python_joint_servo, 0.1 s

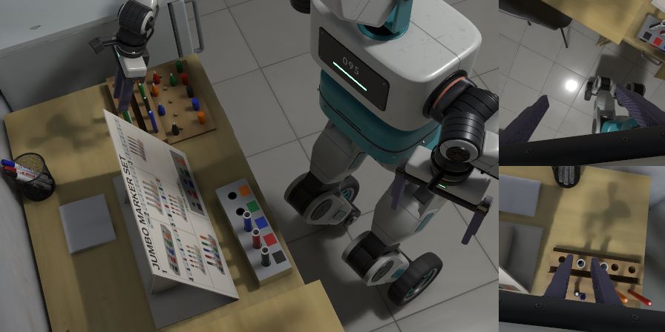R joints 88 76 -83 107 -104 81 -132, 495 -429 133, 33 -10 -94, -29 -96 0, 34. L joints 160 79 -115 128 -51 115 -105, 249 330 306, 0 0 -100, 33 -94 0, 128. Torso joints 279. Base. Camera 820 625 1398, -30 -46 -84, -79 61 -6
right.servo_j([1.531, 1.333, -1.454, 1.865, -1.815, 1.410, -2.301])
right.gripper.move(0.034)
left.servo_j([2.786, 1.373, -2.002, 2.236, -0.888, 2.010, -1.833])
left.gripper.move(0.128)
torso.move(0.279)
base.move(0.000, 0.000, 0.000)

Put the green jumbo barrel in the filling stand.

right.servo_j([1.525, 1.334, -1.457, 1.868, -1.821, 1.403, -2.296])
